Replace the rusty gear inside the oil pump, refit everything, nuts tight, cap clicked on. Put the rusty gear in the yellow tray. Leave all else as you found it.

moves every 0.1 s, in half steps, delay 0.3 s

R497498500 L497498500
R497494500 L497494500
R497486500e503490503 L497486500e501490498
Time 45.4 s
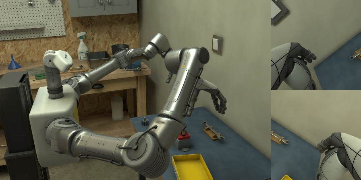C521 R561605472500600500598500522104t509490633i525612635m507613635r489613631e505601401 L554612575500600500402500479104t509510633i525388635m506387635r489387631e477596635

R497474503e503478503 L496474502e503478500
R496462502e503464503 L496462502e503466500
R496452502e503458503 L496454502e503458497
R497444500e505452507 L499444502e504454495
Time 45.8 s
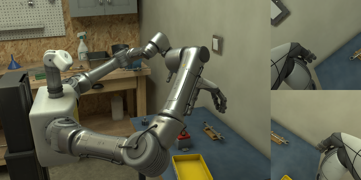C521 R561603471500600500598500522104t509490633i525612635m507613635r489613631e505601401 L554610575500600500402500479104t509510633i525388635m507387635r489387631e477595635

R499442502e505452507 L499442502e504452495
R499444502e503452505 L497446500e503452497
R496454502e503458503 L496456502e501458498
R496456502e503460503 L496456502e501460498
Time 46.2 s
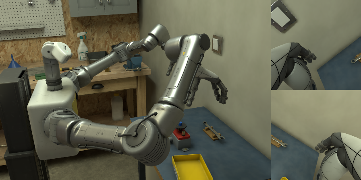C521 R561591471500600500598500521104t509490633i525612635m507613635r489613631e505589402 L554598575500600500402500479104t509510633i525388635m506387635r489387631e478583634

R499456502e503460503 L499456502e503460497
R499456502e503460503 L499456502e504462498
R496454502e503458503 L497454500e504460498
R496454502e503456503 L496454502e501458498
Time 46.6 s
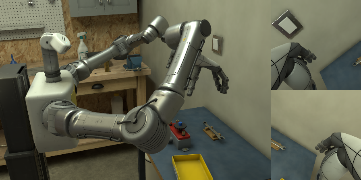C521 R561582472500600500598500522104t509490633i525612635m507613635r489613631e505580402 L554589575500600500402500479104t509510633i525388635m507387635r489387631e477574634

R496454502e503458503 L496454502e501458498
R497454500e505460504 L496456502e501460498
R497458500e503460503 L497458500e504462498
R499456502e503458503 L497456500e503460497
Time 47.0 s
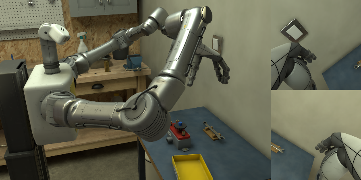C521 R561573472500600500598500521104t509490633i525612635m507613635r489613631e505570402 L554580575500600500402500479104t509510633i525388635m507387635r489387631e477565634

R497456503e505460504 L497456500e501460498
R496458502e505462504 L496458502e501462498
R496466502e503466500 L497466503e502466501
R497476500e501474498 L497478503e502476501
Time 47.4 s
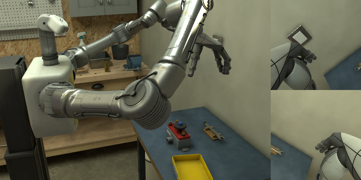C521 R561565472500600500598500522104t509490633i525612635m507613635r489613631e505564401 L554572575500600500402500479104t509510633i525388635m507387635r489387631e477558634

hold
L497498500
hold
hold
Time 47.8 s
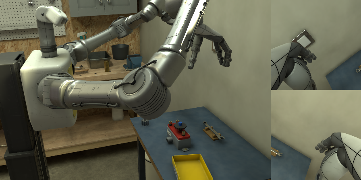C521 R561559472500600500598500522104t509490633i525612635m507613635r489613631e504556401 L554566575500600500402500479104t509510633i525388635m507387635r489387631e477550635

hold
B500500501
R496496502 B501496509
B502490524
B504484541
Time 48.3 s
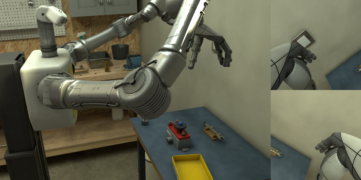C521 R561559471500600500598500522104t509490633i525612635m507613635r489613631e504556401 L554566575500600500402500479104t509510633i525388635m507387635r489387631e477550635

B506479555
B507474565
B507472570
B507473570
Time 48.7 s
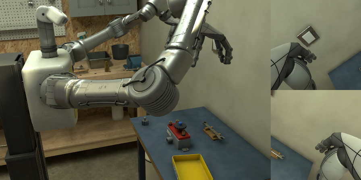C521 R565559481500600500596500530104t509490633i525612635m507613635r489613631e518556408 L550566584500600500404500471104t509510633i525388635m507387635r489387631e467550637

B507475564
B506479553
B504485539
B502492522
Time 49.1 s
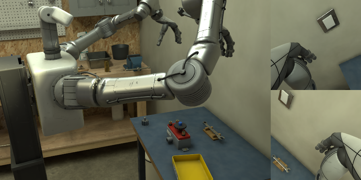C521 R574559505499600500588500548104t509490633i525612635m507613635r489613631e542556423 L539566602500600500412500452104t509510633i525388635m506387635r489387631e447550638

hold
hold
hold
hold
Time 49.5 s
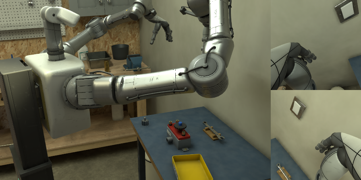C521 R577559517499600500583501556104t509490633i525612635m507613635r489613631e551556431 L533566611500600500417500444104t509510633i525388635m506387635r489387631e439550638

hold
hold
R494498500
R492500504503504503500
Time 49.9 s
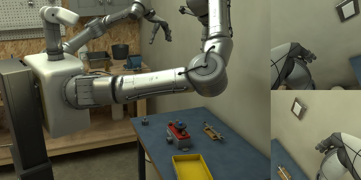C521 R577559517500600500583500556104t509490633i525612635m507613635r489613631e551556431 L532566611500600500417500444104t509510633i525388635m507387635r489387631e439550638

R491504508505508507500
R490510512507512511500e502500507
R486514517510516516500e500498503
R482516519513522519500e502500504
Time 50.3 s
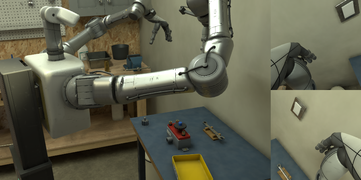C521 R576559517499600501583500555104t509490633i525612635m507613635r489613631e551556431 L532566610500600500417500444104t509510633i525388635m507387635r489387631e439550638

R479518522515526523500e504504508
R476522525515530526500e504504508
R475524526517536530500e502500507
R475526529517542533500e502500507
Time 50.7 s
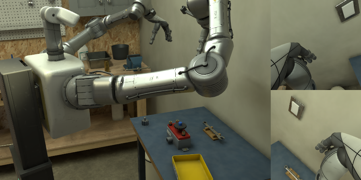C521 R573563521487599510590507543104t509490633i525612635m507613635r489613631e551556431 L532566610500600500417500444104t509510633i525388635m507387635r489387631e439550638

R475530529517546535500e504504508
R474534528516550540500e504504508
R475534526515556541500e504502508
R476536525512560544500e504504508
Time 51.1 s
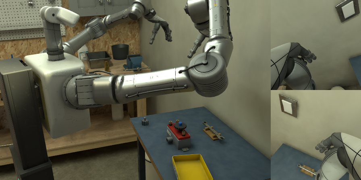C521 R569568527473593524595522523104t509490633i525612635m507613635r489613631e551556432 L532566611500600500417500444104t509510633i525388635m507387635r489387631e439550638

R476538525511566546500e504504511
R478540520507570548500e504504511
R479542516503574549500e502498510
R481544513500578550500e502498507
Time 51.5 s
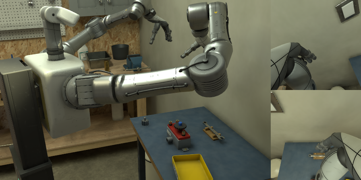C521 R563576534461577550584552486104t509490633i525612635m507613635r489613631e551556433 L532566610500600500417500444104t509510633i525388635m507387635r489387631e439550638

R482546509497580550500e504504508
R483548501491582550500e504504508
R483550496487584549500e504504508
R481550492483584548500e504504508
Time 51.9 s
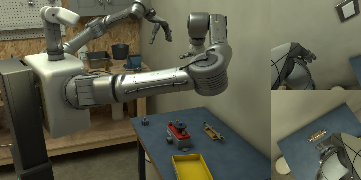C521 R560585538470563571542576451104t509490633i525612635m507613635r489613631e551556433 L532566611500600500417500444104t509510633i525388635m507387635r489387631e439550638

R479550488481584547500e504506508
R479550485477584546500e504506508
R477546481474582543500e502500510
R474544478469580542500e502500510
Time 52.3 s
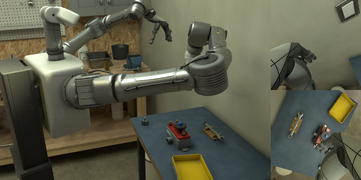C521 R557596538493563577479575437104t509490633i525612635m507613635r489613631e552556434 L532566611500600500417500444104t509510633i525388635m507387635r489387631e439550638

R473540477469576539500e502502507
R473536477468572538500e504506508
R473530477467568535500e504504508
R471526478467564533500e504506508
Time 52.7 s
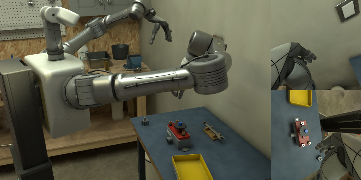C521 R554606533513578561425548454104t509490633i525612635m507613635r489613631e552556434 L532566611500600500417500444104t509510633i525388635m507387635r489387631e439550638

R471524481468558528500e502502507
R473520482470552527500
R476514485472546524500
R478512486475540521500
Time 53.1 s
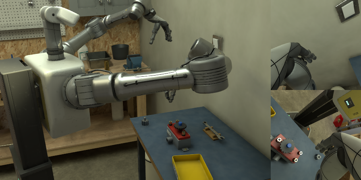C521 R549613527515593533403519489104t509490633i525612635m507613635r489613631e552556435 L532566610500600500417500444104t509510633i525388635m507387635r489387631e439550638

R481510489479534516500
R484506491483528514500
R488502495487520510500
R491502495489514507500
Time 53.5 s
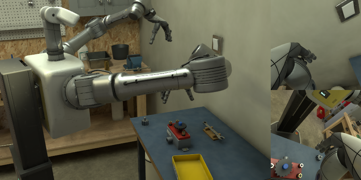C521 R544617524507599512401505516104t509490633i525612635m507613635r489613631e552557435 L532566611500600500417500444104t509510633i525388635m507387635r489387631e439550638

hold
R496498499499502502500
R497498500
hold
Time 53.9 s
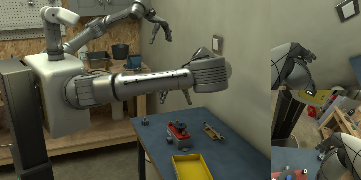C521 R542618522501600500405500532104t509490633i525612635m507613635r489613631e552557435 L532566611500600500417500444104t509510633i525388635m506387635r489387631e439550638

hold
hold
hold
R494496500
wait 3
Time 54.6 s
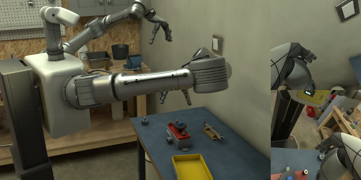C521 R542618522500600500405500532104t509490633i525612635m507613635r489613631e552557435 L532566611500600500417500444104t509510633i525388635m507387635r489387631e439550638

hold
Ri498500500m499490500r500496501
Ri495500500m498463491r499475498
Ri493500500m499442467r499439478
Ri494500499m501451451r500439450
Rr502465446
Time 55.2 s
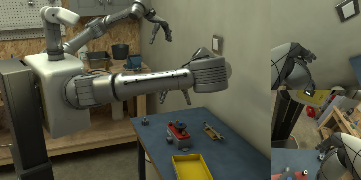C521 R541618522500600500405500532104t509490633i524612635m506610635r489612632e552557435 L532566611500600500417500444104t509510633i525388635m507387635r489387631e439550638

Rm501494483r502491466
hold
Rm500499494r500500496
hold
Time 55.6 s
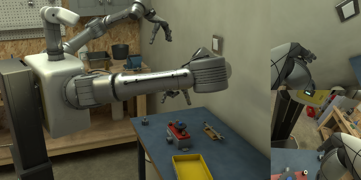C521 R541618522500600500405500532072t509490633i517608635m506548589r488544585e552557435 L532566611500600500417500444104t509510633i525388635m507387635r489387631e439550638

Lr500504501
Lr499525499
Li501500500r499561478
Lr500562450
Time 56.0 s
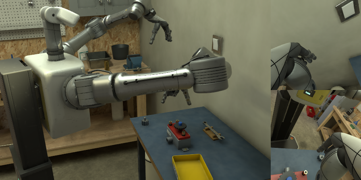C521 R541618522500600500405500532071t509490633i517608636m506547581r489543572e552557435 L532566611500600500417500444104t509510633i525388635m506387635r489387631e439550638

Lr502536445
hold
Lr501499489
Lr500500496
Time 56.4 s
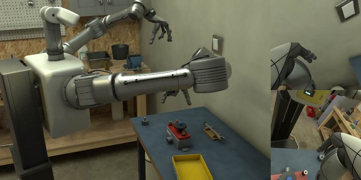C521 R541618522500600500405500532071t509490633i517608636m506547580r489544572e552557435 L532566611500600500417500444104t509510633i526388635m506387635r488455594e439550638

R498500499500502500500t501504501i500501500 L496502499t501496501i500503501m500502500r500500498
R500506494502504501500t501508501i499497500 L495512493500502500500t501492501i500507501m500506500
R503518490502506501500t502510501i500494500 L492528485500506500500t502490500i500509500m500509500
R511534481502512504500t502510500i500491500 L491550474500510500500t502490500i500510499m500510500
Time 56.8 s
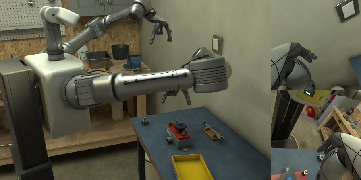C521 R541618522500600500405500532071t509490633i517608636m506547580r489544572e552557435 L532566611500600500417500444104t509510633i526388635m507387635r489456573e439550638

R515546473503516505500t502509500i500491499 L487572463500512500500t502491500i500509499m500510500
R517552470503518505500t502509497i500490496 L485588456500514500500t501495500i500505500m500511500
R515548473503518505500t502509493i500490492 L485594453500516500500t501496500i500505500m500505500
R510536479502512504500t503510490i500491490 L483596452500518500500t500499500i500502500m500501500
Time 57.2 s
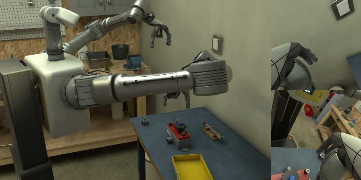C521 R543622520498600501407498537056t510501634i516601636m506547580r489544572e552559432 L531572608500600500415500447085t511499634i526399635m506397635r489457572e439554639

R505520488500508503500t502509491i500491492e498506493 L483596452498518499500t501482499i499510500m500508499r500500498e498554509
Rt502510495i501491496 L482596453497516500500t500499500i500502500m500502500r500500499e502558504
R497500500t502508498i501490499 L482592456497516500500t500501500r500500501e502562504
Ri501495500 L484586457500516500500r500500501e506560500
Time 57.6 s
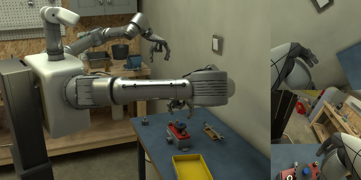C521 R546632515494600503412493547036t513514627i516586628m506547580r489544572e550564425 L529591598500600501410500457071t511493634i526406635m506405635r489457572e438565641

Rt501504500i501495500 L485576461500514500500e505554497
Rt500503500i500495500 L491552474500508500500t500501500e501540498
Rt501505500 L493530484498506499500e503524497
Rt501505500 Le501514498
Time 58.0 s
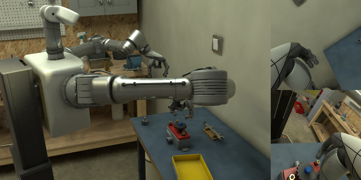C521 R546633514494600503413493549020t515525622i518575624m506547580r489544572e550564425 L526613587500600501405500469066t512490634i526408635m506408635r489457571e439580642

Rt500505499i501494498r500500499
Rt500501500i500500499r501500500
Ri500501500 L497498500
hold
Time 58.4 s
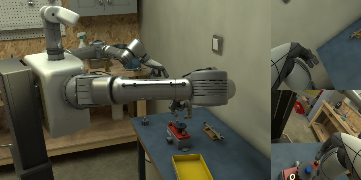C521 R546633514494600503413493549013t516530622i518571624m506546580r489544572e550564425 L525619584500600500404500473066t512490634i526408635m506407635r489457571e439583642

Rr499500500
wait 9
L494498500
hold
L494496500
hold
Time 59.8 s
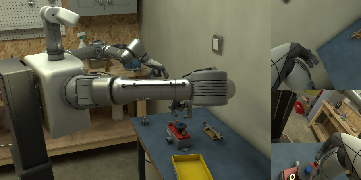C521 R546633514494600503413493549012t516531622i518571624m506546580r489543571e550564425 L525619584500600500404500473066t512490634i526408635m506407635r489457571e438583642

L497498500
hold
R498506499
R497518497
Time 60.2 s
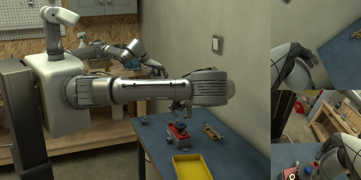C521 R546633514494600503413493549012t516531622i518571624m506546580r489543571e550564425 L524619584500600500404500473066t512490634i526408635m506407635r489457571e438583642

R497530497
R497538497
R497534500
R497526500
R497514500501500498500
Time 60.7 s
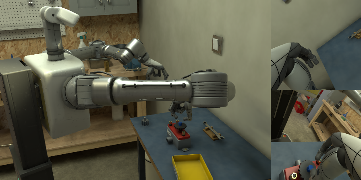C521 R546637514494600503413493549012t516531622i518571624m506546580r489543571e550565425 L524619584500600500404500473066t512490634i526408635m506407635r489457571e438583642

hold
hold
Ri500499500
Rt500504500i500496500
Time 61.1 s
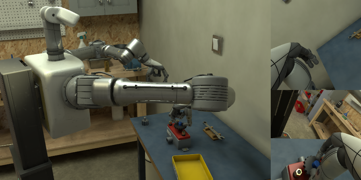C521 R546643514494600504413493549011t516531622i518571624m506546580r489543571e551568425 L524619584500600500404500473066t512490634i526408635m506407635r489457571e438583642

Ri501495500
Rt501504500i501495500
Rt500504501i500495500
Rt501504501i500495500
R497500500t501504501i499500500
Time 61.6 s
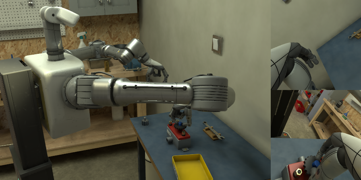C521 R546643514494600504413493549007t517533622i518568624m506546580r489543571e551568425 L524619584500600500404500473066t512490634i526408635m506407635r489457571e438583642

Rt500507497i501492496r500500499
Rt502518492i504480489m500500497r500500497
Rt503527486i506471481
Rt503528486m501500496r500500497
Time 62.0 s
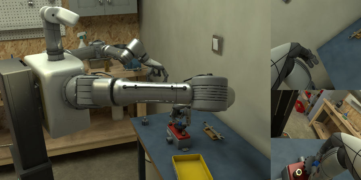C521 R546642514494600504413493549003t517537623i518566624m506546580r489543571e551568425 L524619584500600500404500473066t512490634i526408635m506407635r489457571e438583642

Rt503529486i506472482m501500497r500500497
Rt503529486i506472481m500500497r500500497
Rt503529485m500500497r500501497
Rt503529485m500500497r500501497
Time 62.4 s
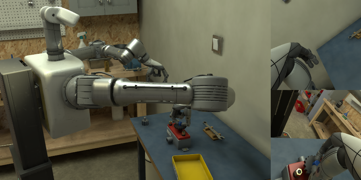C521 R546643514494600504413493549001t518538622i519563623m507546575r489544568e551568425 L524619584500600500404500473066t512490634i526408635m506407635r489457571e438583642

Rt503530485m500500497r500501497
Rt503530485m500500497r500501497
R497496500t503530485m500501498
R497492500t503530485m500501498r500501498
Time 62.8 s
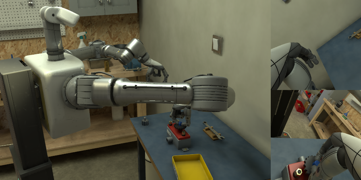C521 R546643514494600504413493549001t518538622i519563623m507546572r489544564e551568425 L524619584500600500404500473066t512490634i526408635m506407635r489457571e438583642

R497486500t503530485m500501499r500501499
R496480502t503529485m500502499
R496478502t503529485
R497480500t503529485
